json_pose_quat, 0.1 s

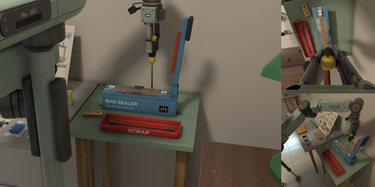R 784 -145 247, 0 -3 -100, 100 -3 0, 30. Base. Camera -449 -498 642, 87 27 -41, 31 -95 3
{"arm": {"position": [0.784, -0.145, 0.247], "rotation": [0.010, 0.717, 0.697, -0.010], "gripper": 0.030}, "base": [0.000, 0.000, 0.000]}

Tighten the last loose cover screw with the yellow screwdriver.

{"arm": {"position": [0.785, -0.146, 0.241], "rotation": [0.011, 0.786, 0.618, -0.007], "gripper": 0.001}}
